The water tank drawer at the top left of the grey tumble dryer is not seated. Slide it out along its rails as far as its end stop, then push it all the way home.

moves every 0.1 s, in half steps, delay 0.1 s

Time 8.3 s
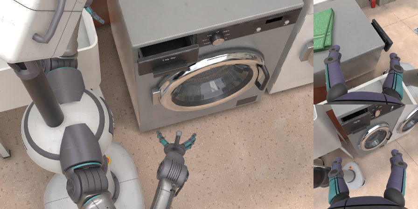C567 R510839373511562577599501485083t500450596i508549597m492549597e482807290 L457841481584554496484518403083t500550596i508451597m492451597e445778453

hold
R500502500 L500498500
R500510500e500510500 Le501506492
R500520500e500520500 Le502514484
R500526500e500528500 Le503520477
R500530500e500532500 Le503522475
R500532500e500536500 Le502524475
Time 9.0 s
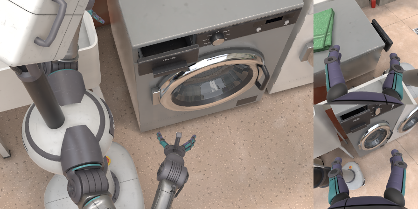C567 R510844373511562577599501485083t500450596i508549597m492549597e482813290 L457841481584554496484518403083t500550596i508451597m492451597e446782449

R500532500e500534500 Le501524477
R500528500e500530500 Le501522481
R498522499e500522500 L500500500e502518486
R498514499e500514500 Le501512492
R500504500
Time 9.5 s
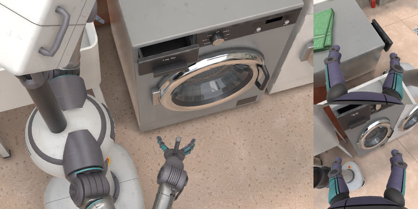C567 R510851373511562577599501485083t500450596i508549597m492549597e482819290 L457841481584554496484518403083t500550596i508451597m492451597e446787445

hold
hold
hold
R498508510503506508500t500503500i500497500m500497500
R497516523507512516500t500506500i500494500m500494500
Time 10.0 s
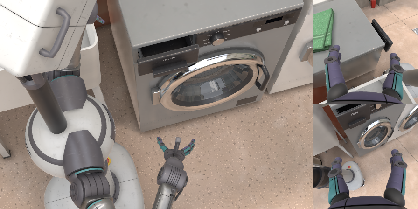C567 R510853374511562578599503483083t500451596i508548597m492548597e482819290 L457841481584554496484518403083t500550596i508451597m492451597e446787444

R497524535510516523500t500509500i500491500m500491500
R495532545513520533500t500510500i500490500m500490500
R495542556516526541500t500510500i500490500m500490500
R494548564517530548500t500508500i500496500m500496500
R491552570518530551500i500496500m500496500
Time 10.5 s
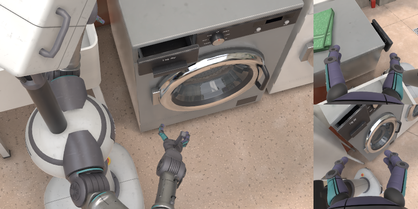C567 R509862387509554584586538466060t500464596i508535597m492535597e492812304 L457841481584554496484518403083t500550596i508451597m492451597e446787444

R493552571520528553500t500499501i500497500m500497500
R496552569520526553500t500515500i500484499m500484499
R494552569520526553500t500497500i500499500m500499500
R492550568517524554500t500499499
R492550568516522556500
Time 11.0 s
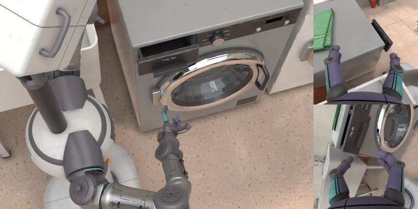C567 R507876407506542591546579460050t500468597i508530597m492530597e507826323 L457841481584554496484518403083t500550596i508451597m492451597e446787444

R494548569516520556500
R492546568516520556500e512592546 Le500500500
R493542566515518558500e502594544
R494538564516516556500e492596536
R493532555515512549500
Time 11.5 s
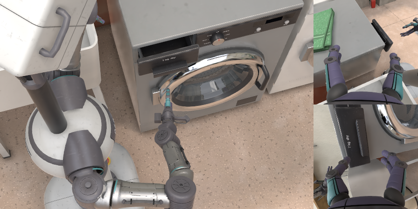C567 R506887424503530595497595470055t500466596i508533597m492533597e510846333 L457841481584554496484518403083t500550596i508451597m492451597e446787444

R493524545511510541500
R496516531507506531500
R498510521505504519500
R498504510503502510500
hold
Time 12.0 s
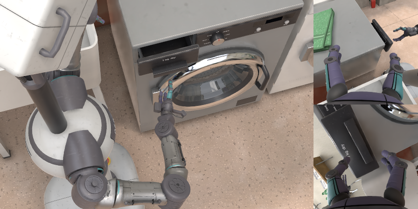C567 R504892434502522597466592480055t500466596i508533597m492533597e506864339 L457841481584554496484518403083t500550596i508451597m492451597e446787444

hold
R498500514t500502500i500499500m500499500
R498502532t500506500i500496500m500496500
R495504543
R491504548t500504500i500496500m500496500
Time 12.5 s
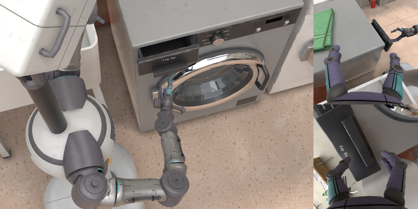C567 R504892440502523597466592479049t500470596i508530597m492530597e505865345 L457841481584554496484518403083t500550596i508451597m492451597e446787444

R490502546i500496500m500496500
R492500540i500496500m500496500
R494500532t500501500i500495500m500495500
R494500521t500503500i500495500m500495500
R496500511t500504500i500495500m500495500
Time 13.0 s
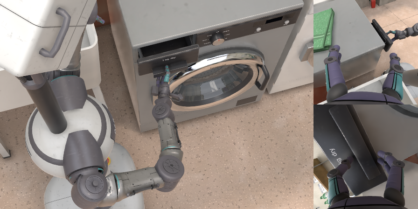C567 R502893449502523597466592479041t500472596i508525597m492525597e502866355 L457841481584554496484518403083t500550596i508451597m492451597e446787444

Rt500505500i500495500m500495500
Rt500505500i500494500m500494500
Rt500505500i500494500m500494500
Rt500506500i500494500m500494500
Rt500506500i500494500m500494500
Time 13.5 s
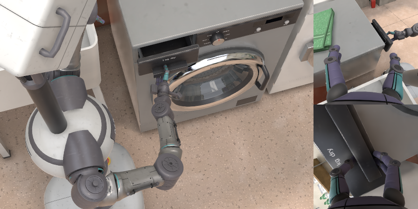C567 R502893450502523597466592479026t500479596i508517597m492517597e502866355 L457841481584554496484518403083t500550596i508451597m492451597e446787444

Rt500502500i500494500m500494500
Rt500500499i500494499m500494499
Rt500500499i500494499m500494499
Ri500494500m500494500
Rm500499500
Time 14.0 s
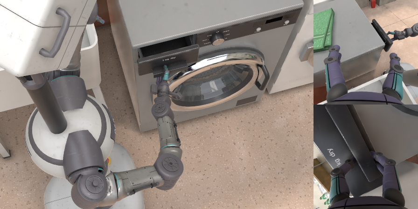C567 R502893450502523597466592479019t500479596i508509597m492510597e502866355 L457841481584554496484518403083t500550596i508451597m492451597e446787444

R500498500i500495500
R501498498i500498499m500497499
R503498486t500518494i500487493m500484493
R509498473t500531482i500477484m500473484
R513498456t500536472i500470476m500469477
R515498441i500473479m500471479
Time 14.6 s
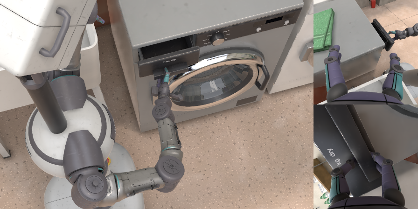C567 R503893446502522597467592480012t500483595i508505595m492507595e504866350 L457841482584554496484518403083t500550596i508451597m492451597e446787444

R518500428t500533475i500475482m500472482
R522500418497500501500m500473483
R521498416i500477483
R519498419
R516500433
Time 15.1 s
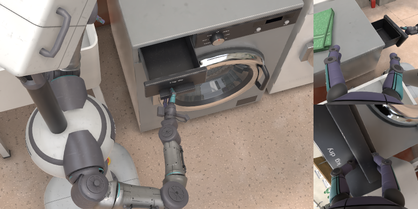C567 R509893426503521598467593481009t500485594i508503594m492507594e504868328 L457842482584554496484518403083t500550596i508451597m492451597e446787444

R513498447
R508498458
R507498466
R505498472
R503498475i500476482m500473482
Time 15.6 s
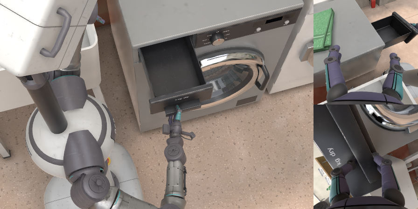C567 R512893414503521598467593481009t500485594i508503594m492507594e501869319 L457842481584554496484518403083t500550596i508451597m492451597e446787444

R503498475
Ri500474480 L498498495
R503498475 L498498495
L500496494
L500496494
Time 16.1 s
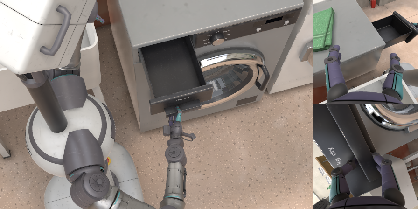C567 R512893414502521598467593481010t500485594i508505596m492507594e500870318 L457842482584554496484518403083t500550596i508451597m492451597e446787444

R505498478
R501498492
R496498509
R489498532
R480500561i500476482
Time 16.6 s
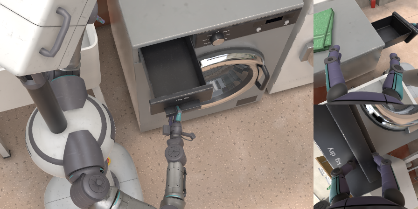C567 R511893415503521598467593482008t500485593i508503594m492507594e502869321 L457841481584554496484518403083t500550596i508451597m492451597e446787444

R474500586e529470589
R471500598e522470606
R470500602
R470500602i500477484m500473482
R472500597 L501500498
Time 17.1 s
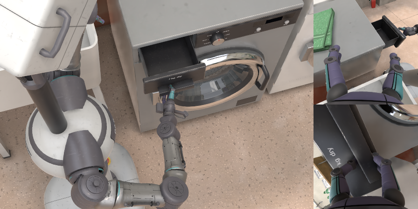C567 R505893439503520598467593482008t500485593i508502594m492506594e504867346 L457841482584554496484518403083t500550596i508451597m492451597e446787444

R474500591
R477500579
R483500564
R488500547
R490500537
